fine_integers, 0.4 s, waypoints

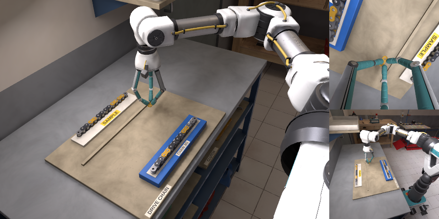R 579 -300 71, 1 0 -100, 100 -2 1, 10, tips 0 -9 200, 10 7 199, -10 7 200. Base. Camera 104 314 694, 43 -63 -65, -84 -54 -3
57907,-30003,7138,22316,21963,97,956,0,-856,19988,1049,743,19947,-994,695,19993,0,0,0

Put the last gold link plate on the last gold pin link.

47075,-29550,7657,22574,21832,44,0,0,-259,19806,655,405,19774,-361,179,19803,-7,9,0
